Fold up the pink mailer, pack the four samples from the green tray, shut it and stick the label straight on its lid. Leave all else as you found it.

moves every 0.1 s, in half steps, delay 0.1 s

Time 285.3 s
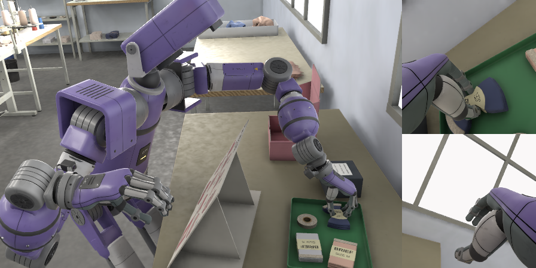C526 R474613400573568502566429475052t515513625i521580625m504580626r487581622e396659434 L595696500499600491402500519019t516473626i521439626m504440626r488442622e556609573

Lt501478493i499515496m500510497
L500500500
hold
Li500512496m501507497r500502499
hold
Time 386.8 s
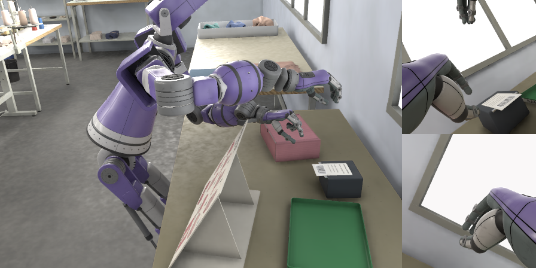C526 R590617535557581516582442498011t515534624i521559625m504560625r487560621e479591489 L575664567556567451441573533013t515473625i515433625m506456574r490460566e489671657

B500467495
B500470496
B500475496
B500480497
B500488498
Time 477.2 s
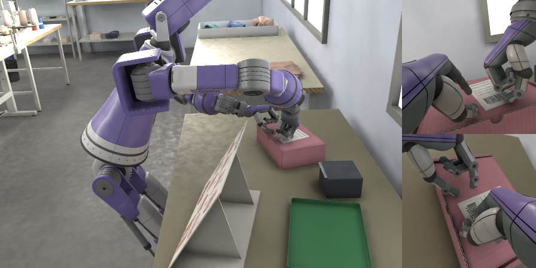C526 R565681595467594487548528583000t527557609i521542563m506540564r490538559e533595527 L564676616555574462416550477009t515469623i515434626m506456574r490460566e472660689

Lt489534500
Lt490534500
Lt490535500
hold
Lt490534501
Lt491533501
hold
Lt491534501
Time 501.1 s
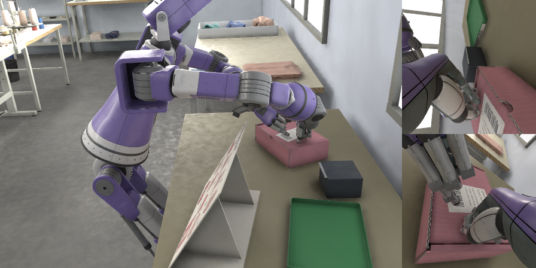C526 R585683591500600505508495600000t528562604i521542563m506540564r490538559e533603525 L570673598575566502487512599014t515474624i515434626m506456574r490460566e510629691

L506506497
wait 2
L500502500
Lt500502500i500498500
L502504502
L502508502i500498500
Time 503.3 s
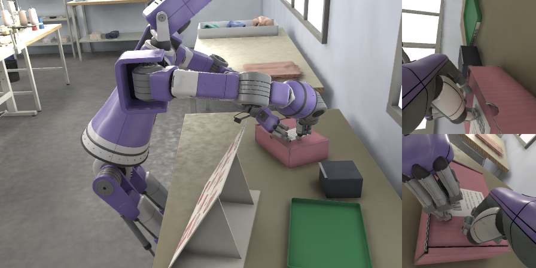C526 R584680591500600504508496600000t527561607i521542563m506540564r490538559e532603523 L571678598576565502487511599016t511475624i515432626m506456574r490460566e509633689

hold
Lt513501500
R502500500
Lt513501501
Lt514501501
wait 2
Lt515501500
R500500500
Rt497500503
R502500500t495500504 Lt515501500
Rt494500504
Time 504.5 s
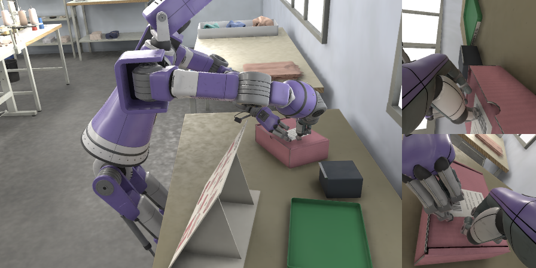C526 R584680591500600504508496600000t526560608i521542563m506540564r490538559e532603523 L572678598576565502487511599016t513475624i515432626m506456574r490460566e509633689

Rt495500503 Lt516501500
hold
Lt516501500
Rt498501500 Lt516501500
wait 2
Lt517501500
hold
Rt500502499
hold
R500500502
R496500503
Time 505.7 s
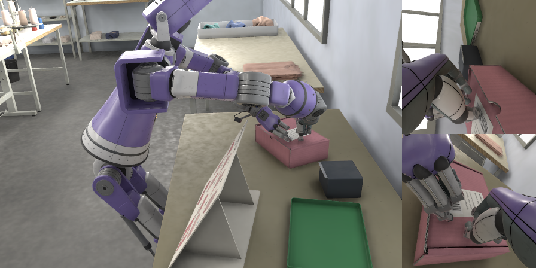C526 R584680591500600504508496600000t520557614i521542564m506540564r490538559e532603524 L572678598576565502487511599016t515475624i515432626m506456574r490460566e509633689

R493500505
R494502503e499506494
R496506503e497512494
R498512502e498516498 Lt516502500
R500510502e498514498
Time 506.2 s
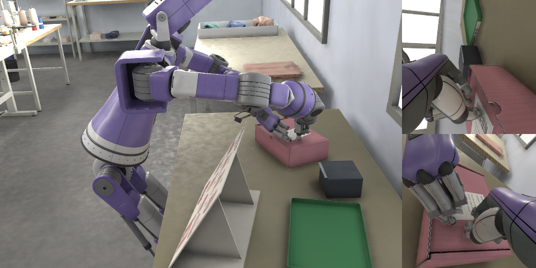C526 R583680592500600504508496600000t520557614i521542564m506540564r490538559e532604523 L572678598576565502487511599016t515475624i515432626m506456574r490460566e509633689

R500510502t499504498e498514498 Lt515502500
R499510504t499502499e500512500
R497508508t500500499
R497508510t499497500
R497508510t499496501
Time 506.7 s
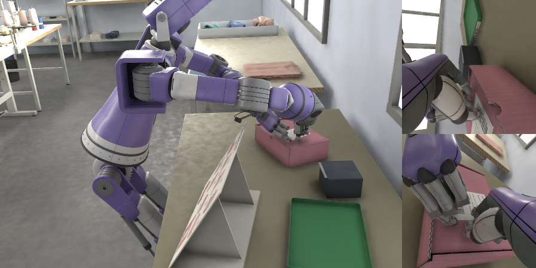C526 R582681593500600504509496600000t520559612i521542564m506540564r490538559e532606522 L572678597576565502488511599017t515476624i515432626m506456574r490460566e509633689

R497506508t499497500 Lt515501501
R495506509t500501498 Lt514501501
R497506510t501504497
R497504510t502509494 Lt514501500
R496504512t503513492 L500516502
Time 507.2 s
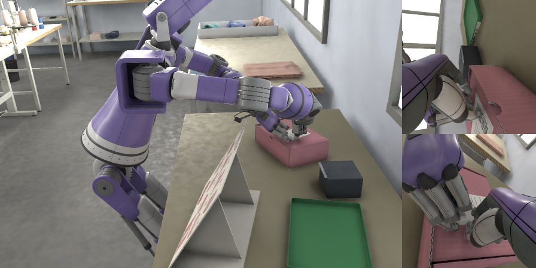C526 R581681595500600504509496600000t519557610i521542564m506540564r490538559e532606523 L572677597576565502488511599016t515475625i515432626m506456574r490460566e509633689

R494504513t505517489
R496502514t505518488 Lt514498500
Rt506518487 Lt514496499
Rt505516488 Lt514493499
Rt505514490 Lt514492499
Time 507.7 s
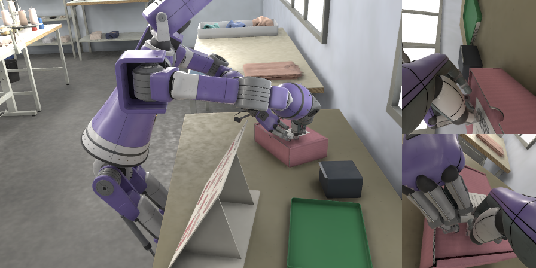C526 R581682596501600504509496600000t519562609i521543564m506540564r490538559e532606523 L572678598576565503487510599022t514481625i515432626m506456574r490460566e509633689

Rt504512492 Lt514490499
Rt503510493 Lt514489498
Rt503508495 Lt514488498
R497502508t502506496 Lt514487498
R497502506t501503497
R497502504t501502499 Lt513488498
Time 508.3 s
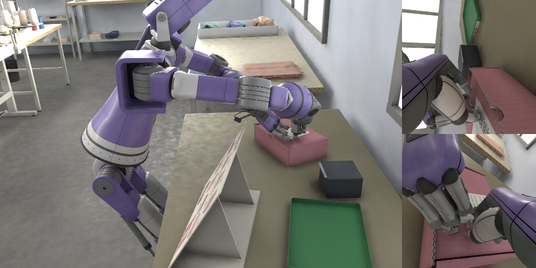C526 R581681596501600504509496600000t518561611i521543564m506540564r490538559e532606523 L572678598576565503487510599020t514479625i515432626m506456574r490460566e509633689

R500500502t500501499 Lt513488498
R500498498t500501499
R501496496t500500499 Lt513490498
R503496496
R502496498t502501500 Lt512496499
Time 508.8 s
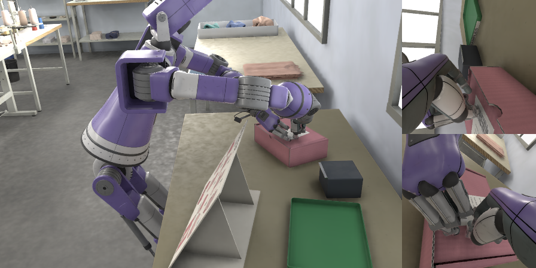C526 R580680596500600504508496600000t518559611i521542564m506540564r490538559e532605523 L572678598576565503487511599011t515470624i515432626m506456574r490460566e509633689

R502494500t502501501 Lt512497499
R502494500 Lt512498499
R502496500t501501501 Lt511499500
R500496500 Lt511500500
R500494500 Lt511501500
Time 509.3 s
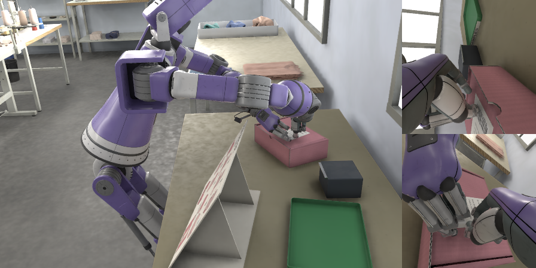C526 R581679596500600504508496600000t519558613i521542564m506540564r490538559e532604523 L572678598576565503487511599011t515470623i515432626m506456574r490460566e509633689

R500494500t500502500 Lt511502500
R500496502
R499496504 Lt511503501
R499496504 Lt511503501
R502494502t501502499 Lt511504501
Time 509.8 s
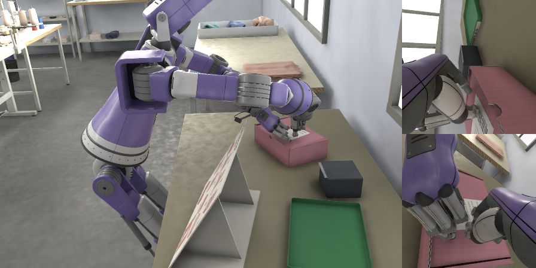C526 R580677596500600504508496600000t519557614i521542564m506540564r490538559e532603522 L572678598576565502487511599013t515472623i515432626m506456574r490460566e509633689

R502496502
R500498502 Lt511505502
R500498502
Lt511506502
Lt511507501
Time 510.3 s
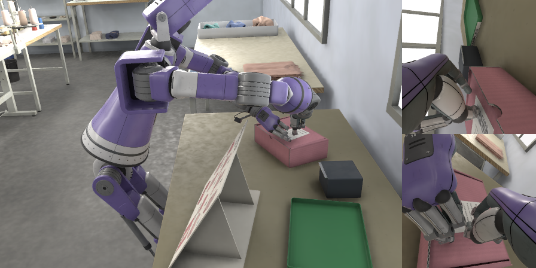C526 R580676597500600504508496600000t519557614i521542564m506540564r490538559e532602522 L572678597576565502488511599013t514472624i515432626m506456574r490460566e509633689

Lt510507501
Lt510507501
Lt510508501
R500502500
Lt510508501
R500502500 Lt510509501
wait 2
Lt510509502
R502502500
R503502496 L499510506t510510502
R505504493 L499504506
R508504487 L501498506
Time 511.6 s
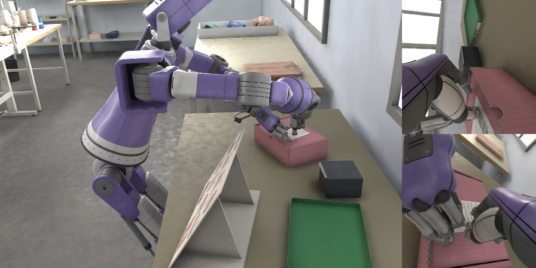C526 R580676596500600504508496600000t519557614i521542564m506540564r490538559e532603522 L572678597576565502488512599015t514474624i515432626m506456574r490460566e509633689

R510506483 L501492504
R508504483 L500492502t507506501
R506502489 L498492500t504503500
R503502494 Lt501501500
Lt497497500
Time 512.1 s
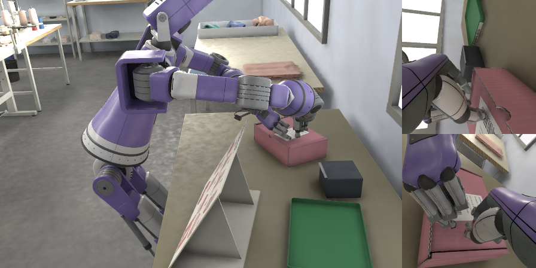C526 R582677593500600504508496600000t519557614i521542564m506540564r490538559e532604521 L571676598575566502487512598024t522483626i515432626m506456574r490460566e510631690

Lt494494499
Lt494494499
Lt496498499i500497500
R500504500e501494504 L498500502500498498500t498502500i500495500
R500506500 L496502503503498494500t499503500
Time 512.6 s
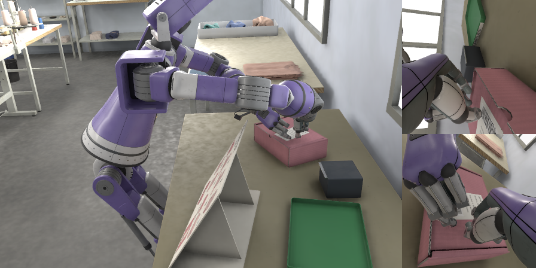C526 R582677593500600504508496600000t519557614i521542564m506540564r490538559e532604521 L572675598575566502487512598018t516477625i515431626m506456574r490460566e510631690

R502508500 L496502503503498494500
R500508500
R500506500 L500502500
L500506500
L498512500
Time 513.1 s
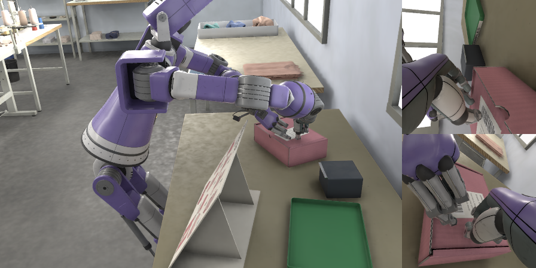C526 R582679592500600504508496600000t519557614i521542564m506540564r490538559e532605521 L571675598577563504486511598023t515480625i515427626m506456574r490460566e509633690

L498516500
L500516500
L502516500
L502518500t502500500
L502518502t505500500
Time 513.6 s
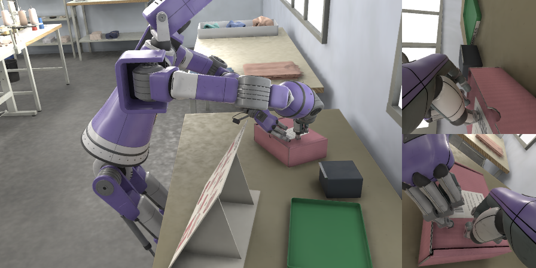C526 R582679592500600504508496600000t519557614i521542564m506540564r490538559e532605521 L571678598578563504486511598023t511480624i515427626m506456574r490460566e508635690

L502514502
Lt510501501
Lt512501501
Lt513501501
Lt514501501
R499502504 L502514502t515500501
R497504506 L502516502t516500501
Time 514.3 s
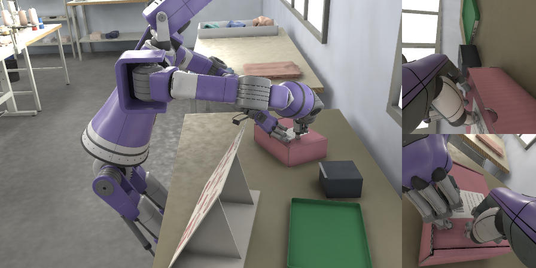C526 R582679592500600504508496600000t519557614i521542564m506540564r490538559e532605521 L571679598578563504486510598023t509480624i515427626m506456574r490460566e508635689

R497508508 L502518502t517500501
R497510506 L502520502t518500500
R499510504 Lt520500500
R500512502t500502498 Lt521500500
R499510506t500500499 Lt522500500
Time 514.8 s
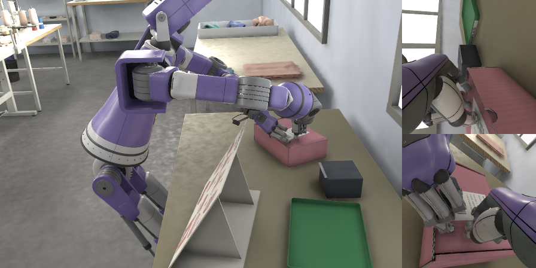C526 R581680594501600504508496600000t519558614i521542564m506540564r490538559e532605522 L571679598578562505486510599024t509480624i515427626m506456574r490460566e508635689

R499510508t499498500 Lt523499500
R499508510t499497500 Lt524499500
R497506508 Lt525499500
R497506510t499500499
R497506510t500503497 Lt525499500
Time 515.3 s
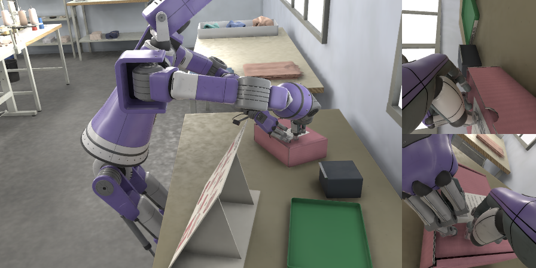C526 R580681595500600504509496600000t518557611i521542564m506540564r490538559e532606523 L571679598579562505486510599024t510480624i515427626m506456574r490460566e508635689

R499504508t501507496
R499504508t503511493 Lt526498499
Rt504514491
R499504510t505516489
Rt506518488 Lt526497499
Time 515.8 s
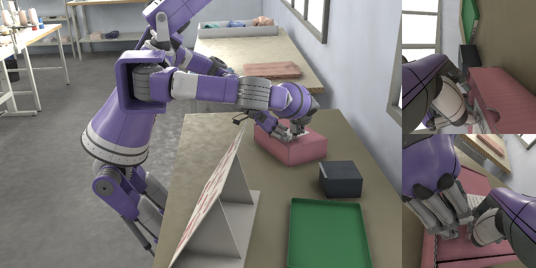C526 R580681596501600504509496600000t517559610i521542563m506540564r490538559e532606523 L571678598579561505486509599025t512481624i515427626m506456574r490460566e508635689

Rt506517488
Lt526494499
Rt505514490 Lt526494498
Rt504511492 Lt526493498
R499500508t503509494 Lt526492498
R499500508t502507495
R499498508t502504497 Lt526492498
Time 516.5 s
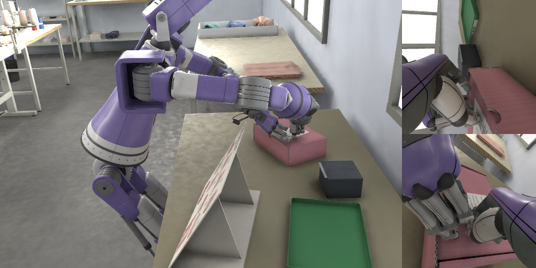C526 R580682597501600504509496600000t518562609i521543564m506540564r490538559e532606523 L571678598579561505486509599026t512482624i515427626m506456574r490460566e508635689

R499498508t501502498 Lt526491498
R499496508t501501499
R499494506t500501499 Lt526490498
R501494504
R501494504
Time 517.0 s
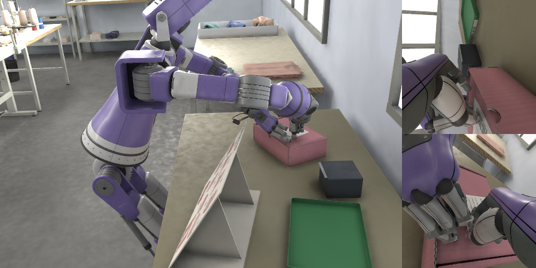C526 R579681598500600504509496600000t517559611i521542564m506540564r490538559e532605524 L571678598579561505486509599025t512481624i515427626m506456574r490460566e508635689

R502494502t501504497
R502494502 Lt525490498
R502494502t502506496
R502492502t502508495 Lt525489498
R502494502t503509495 Lt525489497
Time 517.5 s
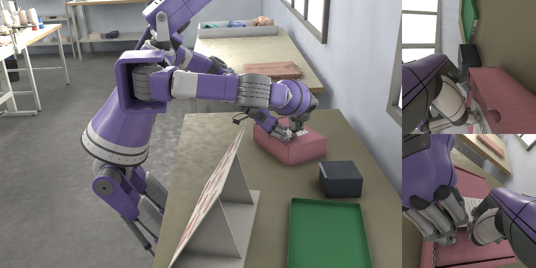C526 R579679598500600504508496600000t516558612i521542564m506540564r490538559e532604523 L571678598579561506486509599025t512481624i515427626m506456574r490460566e508635689

R502496502t503509494
Rt503509494 Lt525489497
Lt525488497
R504500503
Rt503508495 L500524498493500505500
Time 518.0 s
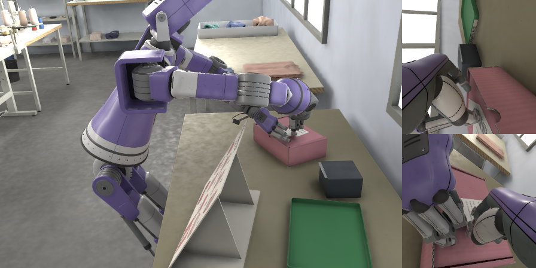C526 R579678598500600504509496600000t517560611i521542564m506540564r490538559e532603523 L571678598579561506486509599024t512481624i515427626m506456574r490460566e508635689

Rt502507495
R502500502 Lt524488497
Rt502506496 Lt524487497
hold
R502500502t502505497
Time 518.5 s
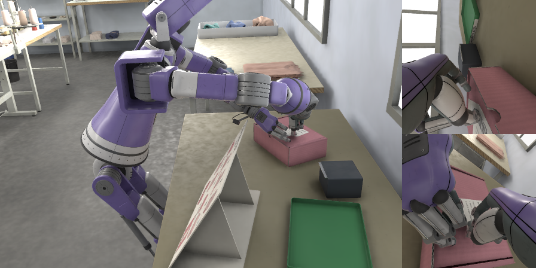C526 R579678598500600504508496600000t517560611i521542564m506540564r490538559e532603523 L571678599579561506486509599024t512481624i515427626m506456574r490460566e508635689

hold
R501498504t501504497
R501498504t501503497 Lt524487496
R499496504 Lt524486496
R499496504t501504497
R501496504t501505497
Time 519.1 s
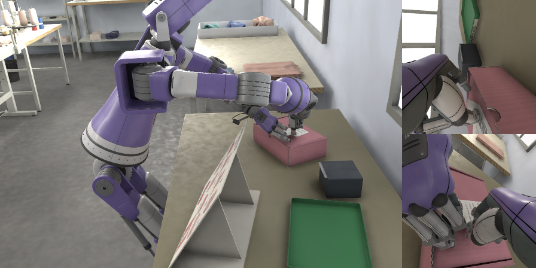C526 R579677599501600504508496600000t517558612i521542564m506540564r490538559e532603523 L571678599579561506486509599024t512480624i515427626m506456574r490460566e508635689

Rt502506496
R502500502
R502500502t502507496
Rt502507495 Lt523486497
R504502499
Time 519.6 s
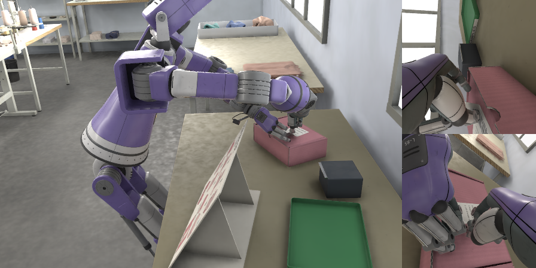C526 R578676600500600504508496600000t518560610i521542564m506540564r490538559e532602523 L571678599579561506486509599023t512480624i515427626m506456574r490460566e508635689

Rt502505496
Rt502502500
Rt501500502 Lt522494498
Rt501499502 Lt522496499
Rt502501500 Lt522497499
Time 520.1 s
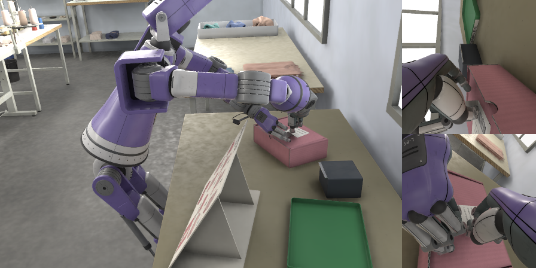C526 R578676600500600504508496600000t519560611i521543564m506540564r490538559e532602523 L571678598579561505486510598017t514473623i515427626m506456574r490460566e508635689

R504504499t502501500 Lt522498499
Rt501501501 Lt522499499
Lt522500499
Lt521501499
Rt501501500 Lt515498501i500502500
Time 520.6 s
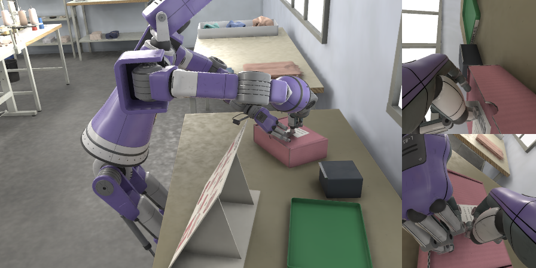C526 R578676600500600504508496600000t519558614i521542564m506540564r490538559e532602524 L571678598579561505486510598018t513474623i515427626m506456574r490460566e508635689

L500524502t506498501i500506500
L499522504t503498501
L503516506t504497501i500506500
L505508509t506497501i500506500
L505504509t506497501i500507500
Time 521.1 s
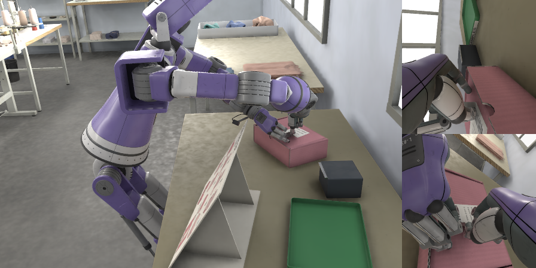C526 R578676599500600504508496600000t519557615i521542564m506540564r490538559e532602524 L570679598578562504486511598014t509472623i515431626m506456574r490460566e507636689

L503502508t506503501i500507500
L503500508i500507500
L501500508i501507500
L501500508i501507500
L501500508i501507499e501488506
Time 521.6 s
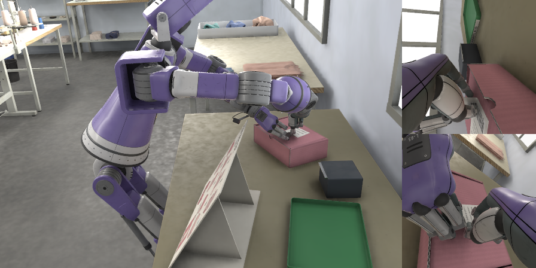C526 R579676599500600504508496600000t519557615i521542564m506540564r490538559e533602524 L571678600578563504486511598007t512471624i516441626m506456574r490460566e507634691

L501498510t503497500
L501498508t503486497i502513495m500500498r500500499
L499498506t503476492i504521490m500500497r500500497
Lt502483494i503515493m500500497
L500498502t501490497i502511495m500500497r500500497
